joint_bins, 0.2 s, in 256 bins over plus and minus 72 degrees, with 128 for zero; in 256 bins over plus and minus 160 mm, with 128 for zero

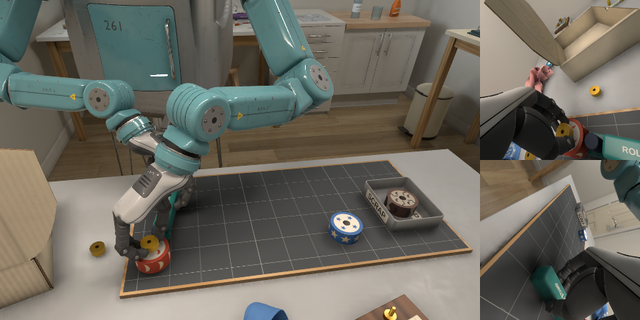R joints 58 6 -87 93 32 -49 -10, 404 144 31, 44 4 -90, -8 100 1, 21, tips 13 28 124, 21 64 125, 3 65 124. L joints 40 32 -39 98 45 -68 1, 527 156 59, 0 0 -100, -79 61 1, 17, tips 16 -31 124, 24 -63 124, 5 -64 124. Torso joints 316. Base. Camera 837 342 451, -81 -11 -58, -14 99 1

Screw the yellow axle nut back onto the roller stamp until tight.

128 128 128 128 128 128 128 17 128 128 128 128 128 128 128 128 128 133 129 126 120 147 129 102 7 128 128 128 128 128 128 128 128 128 128 128 128 128
